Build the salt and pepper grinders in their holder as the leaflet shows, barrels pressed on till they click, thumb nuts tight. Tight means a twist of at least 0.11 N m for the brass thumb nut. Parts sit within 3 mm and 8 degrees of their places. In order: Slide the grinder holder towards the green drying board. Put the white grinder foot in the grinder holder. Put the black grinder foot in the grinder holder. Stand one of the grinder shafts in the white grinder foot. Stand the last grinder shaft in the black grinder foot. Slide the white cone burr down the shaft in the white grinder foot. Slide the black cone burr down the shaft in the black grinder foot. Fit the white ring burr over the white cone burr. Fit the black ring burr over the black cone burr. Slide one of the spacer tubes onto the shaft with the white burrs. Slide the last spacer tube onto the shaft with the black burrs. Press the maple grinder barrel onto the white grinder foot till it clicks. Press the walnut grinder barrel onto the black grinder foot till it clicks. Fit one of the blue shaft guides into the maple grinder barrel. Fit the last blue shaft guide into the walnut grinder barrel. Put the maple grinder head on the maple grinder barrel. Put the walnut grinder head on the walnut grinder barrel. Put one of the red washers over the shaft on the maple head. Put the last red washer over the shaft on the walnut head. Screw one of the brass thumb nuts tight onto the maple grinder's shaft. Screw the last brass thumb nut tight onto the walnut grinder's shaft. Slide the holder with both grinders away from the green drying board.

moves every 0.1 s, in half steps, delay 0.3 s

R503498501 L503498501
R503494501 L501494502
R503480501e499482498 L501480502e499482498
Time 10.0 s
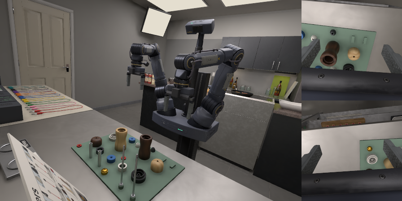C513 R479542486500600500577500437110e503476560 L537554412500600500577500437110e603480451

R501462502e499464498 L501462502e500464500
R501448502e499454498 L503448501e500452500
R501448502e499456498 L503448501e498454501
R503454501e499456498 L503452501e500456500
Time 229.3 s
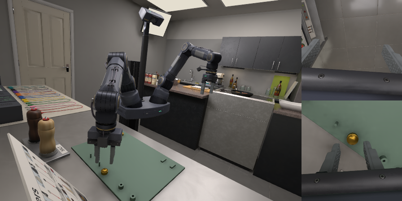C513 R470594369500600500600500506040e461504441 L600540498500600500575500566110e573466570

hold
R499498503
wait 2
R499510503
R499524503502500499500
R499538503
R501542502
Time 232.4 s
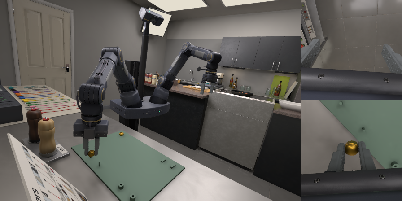C513 R451586374500600500597500525023e450496446 L600540498500600500575500566110e573466570

R413434529501474502500
R411434529501472502500
R414434526500472500500
R414436526500474500500
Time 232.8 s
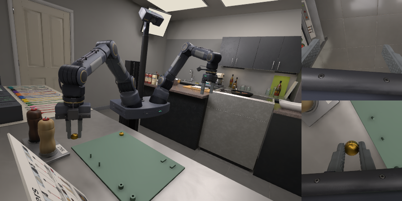C513 R431571380500600500589500545023e441489453 L600540498500600500575500566110e573466570

R414436528500476500500
R418438527500476500500
R438452522500480500500
R459468515500486500500
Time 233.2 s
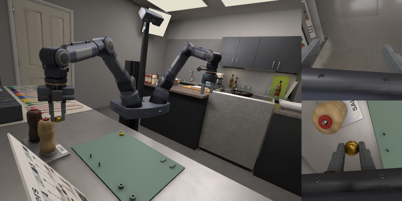C513 R415560384500600500580500559023e435486459 L600540498500600500575500566110e573466570

R478482510
hold
hold
hold
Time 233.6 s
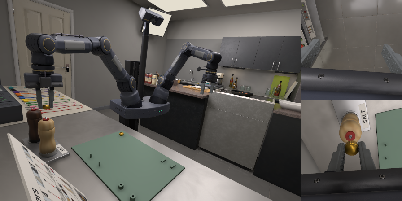C513 R405553387500600500574500567023e431486460 L600540498500600500575500566110e573466570

R501498502
R501500502
R501514502
R501528502501500502500
R501538502
R501538502
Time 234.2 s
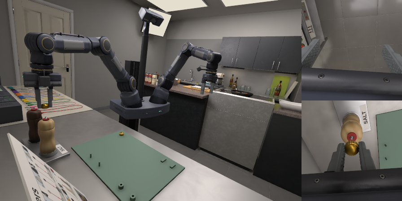C513 R405554387500600500574500567023e431486460 L600540498500600500575500566110e573466570

R501528504
R499518504
R501508504
hold
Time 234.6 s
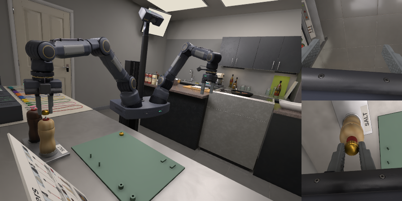C513 R405561387499600501574500567023e431488459 L600540498500600500575500566110e573466570

hold
hold
R499504503
R499510503500506500500
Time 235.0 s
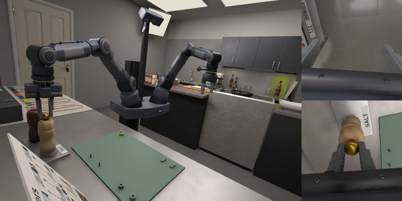C513 R405563387499600501574500567023e431488459 L600540498500600500575500566110e573466570

R499510503498542501500
R501510502498582501500
R499510503500604500500
R499510503500608500500
R499510503500608500500
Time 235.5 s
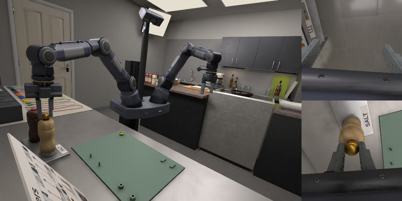C513 R405563387499600500585501552023e432488459 L600540499500600500575500566110e573466570

R499510503500610500500
R499510503498608501500
R499510503498608501500
R499510504500610500500
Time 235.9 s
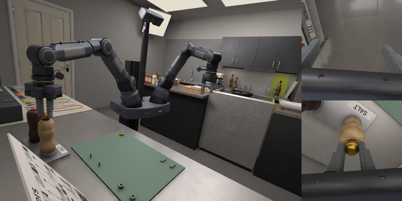C513 R405563387499600500598501479023e435488457 L600541498500600500575500566110e573466570

R499510504500610500500
R501510502500608500500
R501510502500610500500
R499510503499610498500
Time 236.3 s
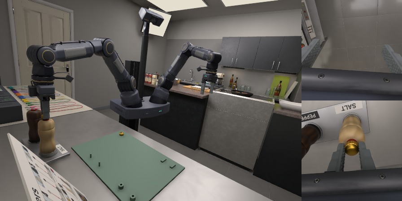C513 R405563387499600500549501413023e438488456 L600541498500600500575500566110e573466570

R499510504497610499500
R499510503498608501500e509502495
R501510502500608500500
R501510502500610500500
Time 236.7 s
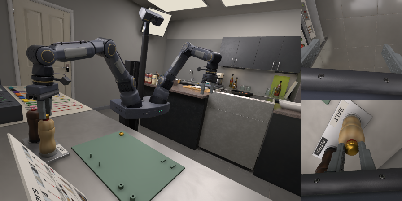C513 R405563387499600500474500404023e441488454 L600541498500600500575500566110e573466570

R501510502500608500500
R499510503498608501500
R499510503498608501500
R499510503500608500500
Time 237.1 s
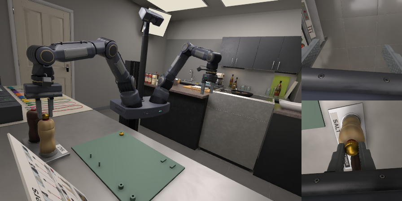C513 R405563387499600500419500441023e443489453 L600540498500600500575500566110e573466570

R499508503500602500500
R501504502500566500500
R501500504500526500514
R499498504500506500509
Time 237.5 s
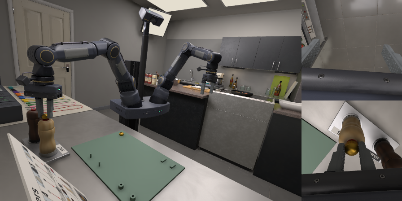C513 R405563387499600500401499513023e446490452 L601541499500600500575500566110e573466570

hold
hold
R501498502500492500500
R501498502500454500500
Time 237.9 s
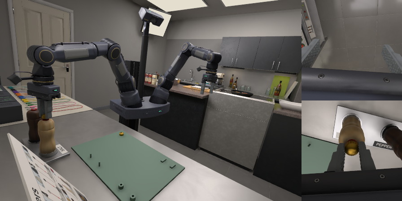C513 R405563387499600501405499532032e447490451 L600540498500600500575500566110e573466570

R501498502500414500500
R499496504500392500500
R499498504500386500500
R499498504500386500500
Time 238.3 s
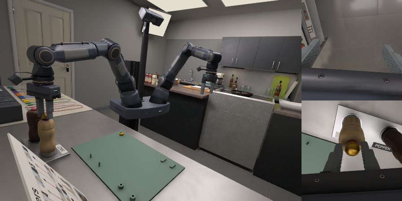C513 R405563387499600501401499512032e445489452 L600540498500600500575500566110e573466570

R501498502502386499500
R501498502502386499500
R501498502502386499500
R499496504499386498500
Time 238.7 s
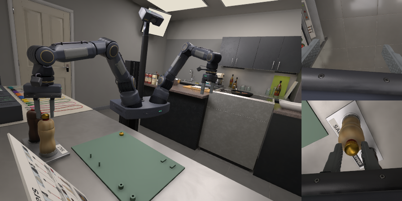C513 R405563387499600500430500428032e442488454 L600540498500600500575500566110e573466570

R501496504499386498500
R499498503500384500500
R501498502500382500500
R499498503502386499500
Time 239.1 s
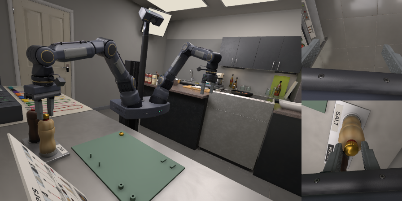C513 R405563387500600500504500400032e439487456 L600540498500600500575500566110e573466570

R501498504502384499500
R501500504500384500500
R501498504500384500500
R499496504500386500500
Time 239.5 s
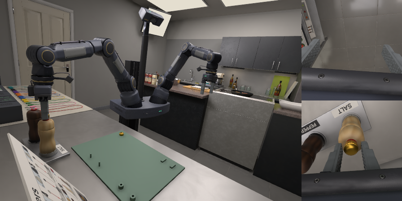C513 R405563387499600501576501435032e436488457 L600540498500600500575500566110e573466570

R501496502502384499500
R499498503502384499500
R501500502500386500500
R499498503500386500500
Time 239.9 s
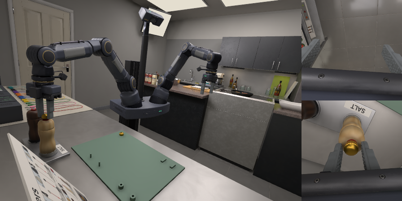C513 R405563387499600500600501502032e433487458 L600540498500600500575500566110e573466570

R499496504500384500500
R499498504500384500500
R501498502500386500500
R501498502500386500500
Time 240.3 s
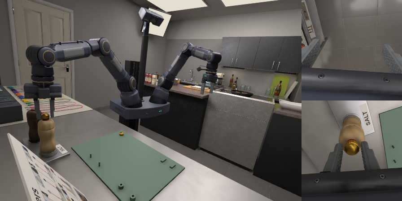C513 R405563387499600501567500574032e430488459 L600540498500600500575500566110e573466570

R501498502502384499500
R501498504502384499500
R501498504500386500500
R499498504499386498500
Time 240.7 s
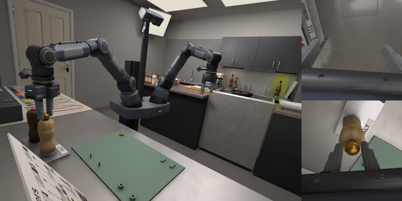C513 R405563387499600500480499598032e428489460 L600540498500600500575500566110e573466570

R499496503499394498500
R501498502500432500500
R501498504500474500500
R501498504
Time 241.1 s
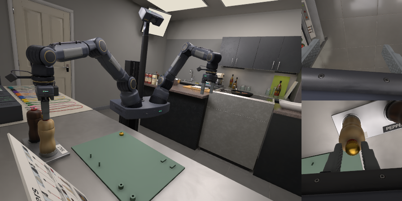C513 R405563387500600500421499562032e425489461 L600540498500600500575500566110e573466570

R501498502500500500483
R501498502
hold
hold
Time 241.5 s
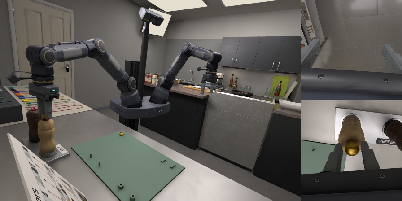C513 R405563387500600500410499544032e424489461 L600540498500600500575500566110e573466570

hold
hold
hold
hold
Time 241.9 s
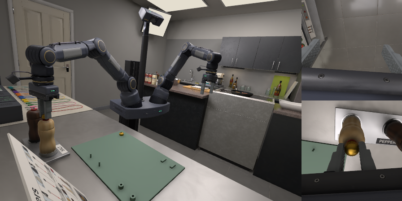C513 R405563387499600500410499544024e425490461 L600540498500600500575500566110e573466570

R499502504
R499508504500508500500
R499508504500546500500
R501508502500586500500
R501508502500608500500
R501508502500616500500e507502495
R499508503500618500500
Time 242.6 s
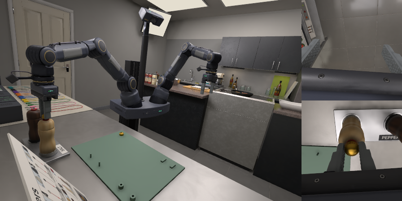C513 R405563387500600500427500569024e425489461 L600540499500600500575500566110e573466570

R499508504500616500500
R499508504500616500500
R499508504500618500500
R501508502500616500500
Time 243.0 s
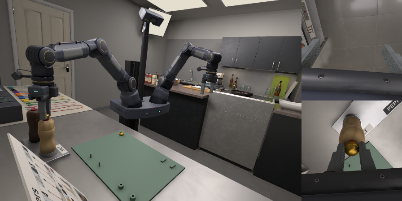C513 R405563387500600500500500600024e427489460 L600541498500600500575500566110e573466570

R501508502500614500500
R501508502500618500500
R499508503500616500500
R499508503500618500500
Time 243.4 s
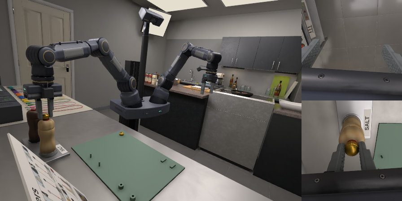C513 R405563387500600500579500561024e431488459 L600541498500600500575500566110e573466570

R499508503500616500500
R499508504500616500500
R501508504500618500500
R501508502500618500500
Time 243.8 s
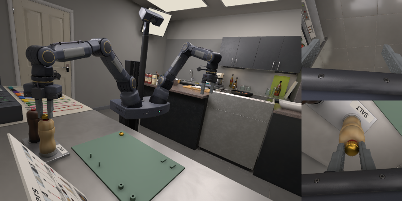C513 R405564387500600500600500493024e434488457 L600541498500600500575500566110e573466570

R501508502500618500500
R499508503500618500500
R499508504498616501500
R499508503498616501500
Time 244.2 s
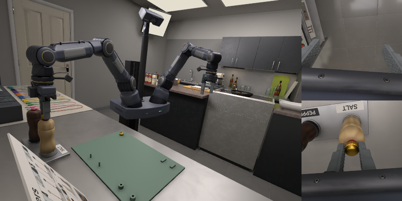C513 R405564387500600500554500416024e437488456 L600540498500600500575500566110e573466570

R501508502500616500500
R501508502500618500500
R499508503500616500500
R499508504500616500500
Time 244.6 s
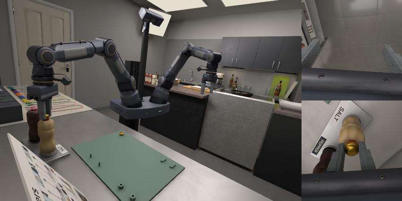C513 R405564387500600500485500401024e440488455 L600540499500600500575500566110e573466570

R499508503500618500500
R501508502500618500500
R501508502500618500500
R501508504499614503500
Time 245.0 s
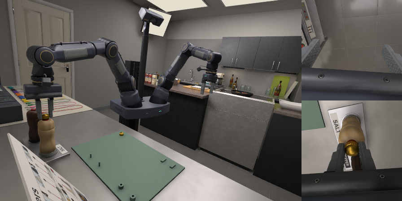C513 R405564387500600500412500453024e443489453 L600540498500600500575500566110e573466570

R501508504499610503500
R499502503500572500500
R499498503500530500514
R499496503500506500508
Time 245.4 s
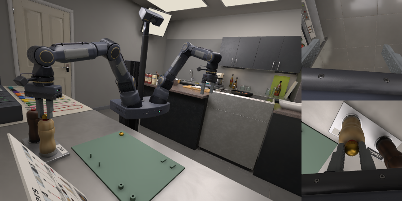C513 R405564387499600500402499519024e447490451 L600540498500600500575500566110e573466570

hold
hold
hold
hold
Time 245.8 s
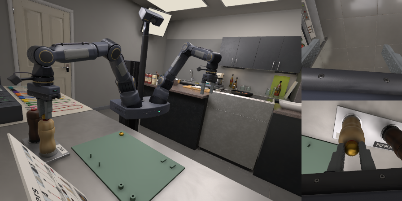C513 R405564387499600500405499532032e447490451 L600540498500600500575500566110e573466570

hold
hold
R501498504500456500500
R501498504500410500500
R499498504500386500500
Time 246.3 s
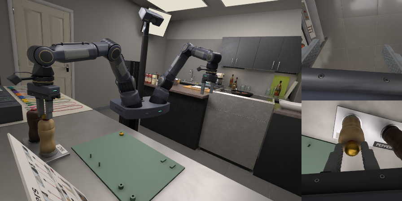C513 R405563387499600500405499530032e447490451 L600540498500600500575500566110e573466570

R499498504502386499500
R499498503502384499500
R499498503500384500500
R501498502499384498500
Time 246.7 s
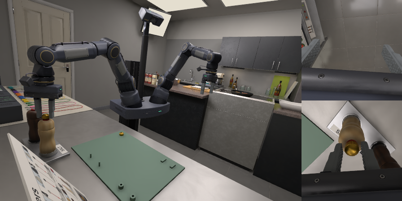C513 R405563387499600501412500453032e445489453 L600540498500600500575500566110e573466570

R501498504502386499500
R501498502502386499500
R499498503500386500500
R499498503500386500500
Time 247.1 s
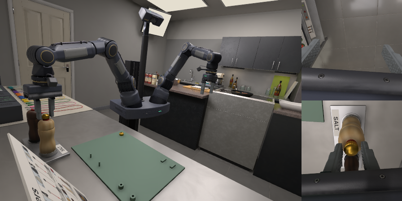C513 R405564387499600501475500403032e441488454 L600540498500600500575500566110e573466570

R499496504500384500500
R501496504502386499500
R501498504502386499500
R501500502502384499500
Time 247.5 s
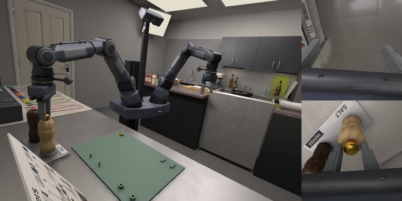C513 R405563387499600500545501411032e438488456 L600540498500600500575500566110e573466570

R499498503499384498500
R501498504499384498500
R499498504500384500500
R501498502500386500500
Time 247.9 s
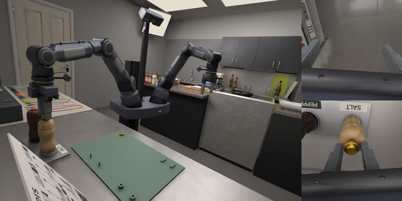C513 R405563387500600500598500481032e435488457 L600540498500600500575500566110e573466570

R501496502500386500500
R499498504500386500500
R501498504500384500500
R501498502500384500500
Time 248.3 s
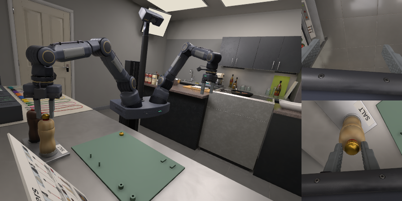C513 R405564387500600500587500550032e432488458 L600540498500600500575500566110e573466570

R501496502500384500500
R499498504500384500500
R501498504500384500500
R499498503500386500500e480508505
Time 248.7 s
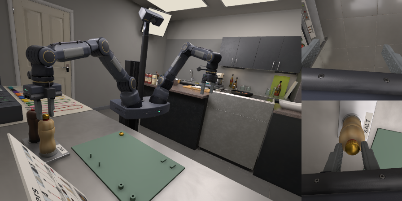C513 R405563387500600500512500599032e429488460 L600540498500600500575500566110e573466570

R501498502500386500500
R499498503500386500500
R501498504500392500500
R501498504500430500500
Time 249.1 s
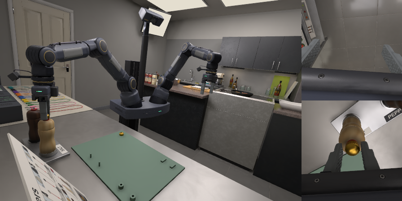C513 R405564387500600500444500583032e426489461 L600541498500600500575500566110e573466570

hold
R501498502500496500500
R499498503500500500483
hold
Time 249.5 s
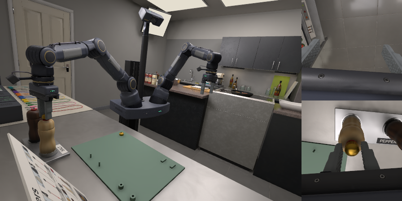C513 R405564387499600500410499544032e424490461 L600540498500600500575500566110e573466570

hold
hold
hold
hold
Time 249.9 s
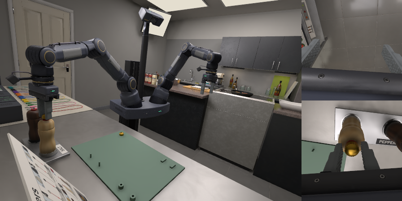C513 R405564387499600500410499544025e424490461 L600540498500600500575500566110e573466570

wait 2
R501502504
R501508504500508500500
R501508504500546500500
R501508502500586500500
R501508502500612500500
R499508503500616500500
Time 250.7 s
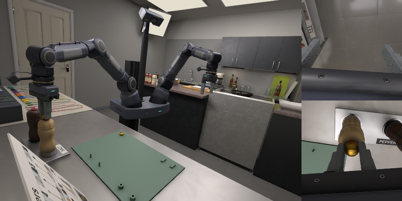C513 R405564387499600500416499554024e425490461 L600540499500600500575500566110e573466570

R499508504500616500500
R499508504500618500500
R501508502498614501500
R501508502500618500500
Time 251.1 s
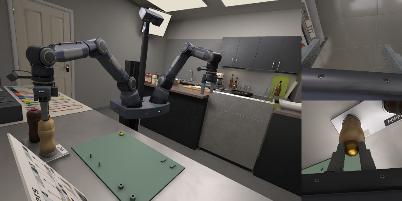C513 R405564387499600500471500596024e427489460 L600541498500600500575500566110e573466570

R501508502500616500500
R501508502500616500500
R501508502498616501500
R501508502498616501500
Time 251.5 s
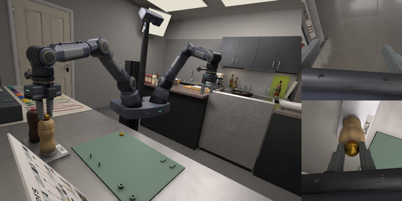C513 R405564387499600500550500587024e430488459 L600541498500600500575500566110e573466570

R499508503500618500500
R499508503500616500500
R499508503500616500500
R501508502498614501500
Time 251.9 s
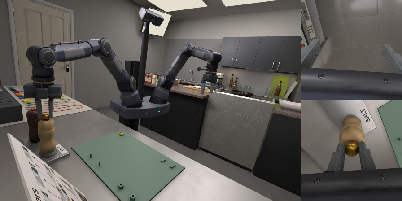C513 R405564387499600500597501523024e434488458 L600541499500600500575500566110e573466570

R501508502498614501500
R499508503500616500500
R499508503500618500500
R499508503500616500500
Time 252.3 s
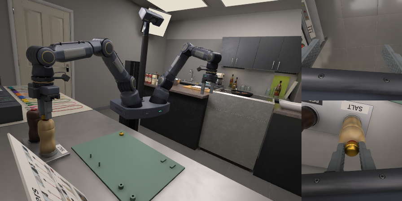C513 R405564387499600500577501437024e437488456 L600540498500600500575500566110e573466570

R499508503500618500500
R499508503498616501500
R501508502498616501500
R501508502498618501500e511502494
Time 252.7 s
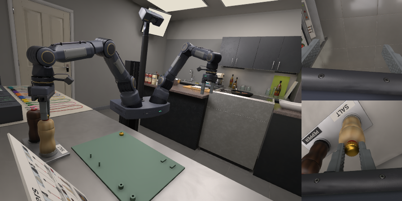C513 R405564387499600500505500400024e440488455 L600540498500600500575500566110e573466570

R501508502500616500500
R499508503500618500500
R499508503498616501500
R501508502498618501500
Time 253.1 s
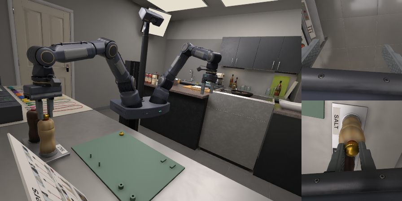C513 R405564387499600500439500421024e442489453 L600540498500600500575500566110e573466570

R501508502498614501500
R501508502500608500500
R499502503500574500500
R499498503500530500514
